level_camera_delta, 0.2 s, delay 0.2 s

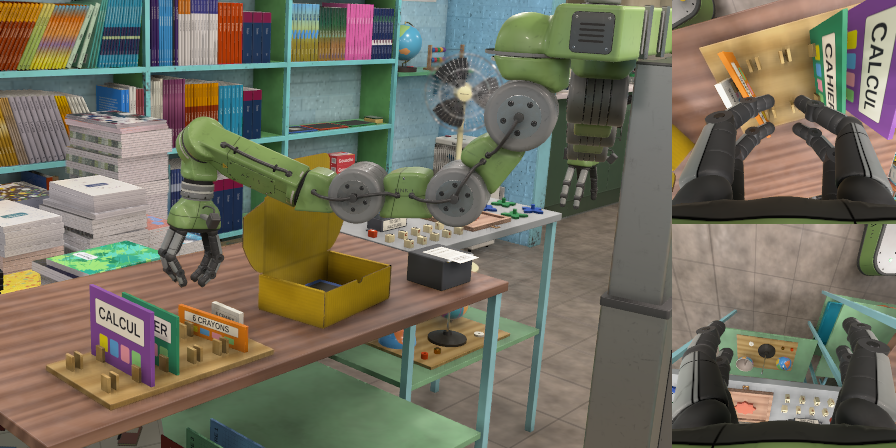R 685 512 2363, 0 100 0, -55 0 -84, 126, tips 18 -74 147, 18 74 147, -18 74 147, -18 -74 147. L -251 521 1575, -8 99 -9, -85 -11 -51, 21, tips 18 19 147, 18 -19 146, -18 -19 147, -18 19 146. Base. Camera 675, 1 25 97, 100 -4 0

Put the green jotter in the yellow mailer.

R500500500500500500500 L446494442502474504501t500500500i500500500m500500500r500500500 B500500500
